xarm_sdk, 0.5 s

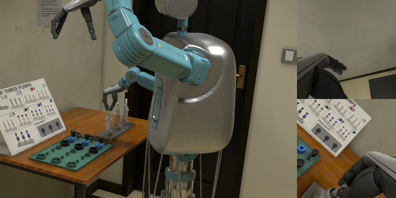R 292 -493 158, 6 0 -100, 87 -49 5, 4, tips 14 36 124, 21 54 126, 4 55 125. L 433 224 605, 0 0 -100, -100 0 0, 96, tips 15 12 123, 21 -106 124, 4 -106 125. Base. Camera 357 1535 761, -13 -96 -26, -99 11 7
right.set_servo_cartesian([292.2, -493.2, 158.1, 177.2, -1.7, 60.6])
right.set_gripper_position(32)
right.move_thumb(14.2, 36.2, 124.4)
right.move_index(21.3, 54.1, 126.1)
right.move_middle(3.8, 55.4, 125.5)
left.set_servo_cartesian([433.1, 224.0, 605.0, 179.9, 0.0, -90.0])
left.set_gripper_position(850)
left.move_thumb(15.2, 12.0, 123.1)
left.move_index(21.2, -105.7, 124.2)
left.move_middle(4.1, -106.2, 125.3)
base.move(0.0, 0.0, 0.0)

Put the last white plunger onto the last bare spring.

right.set_servo_cartesian([292.2, -493.2, 158.0, 177.2, -1.7, 60.6])
right.set_gripper_position(146)
right.move_thumb(14.9, 29.6, 124.5)
right.move_index(20.4, 64.0, 126.1)
right.move_middle(3.7, 63.6, 125.6)
left.set_servo_cartesian([433.3, 223.7, 605.0, 179.9, 0.0, -90.0])
base.move(-0.1, -0.1, 0.0)
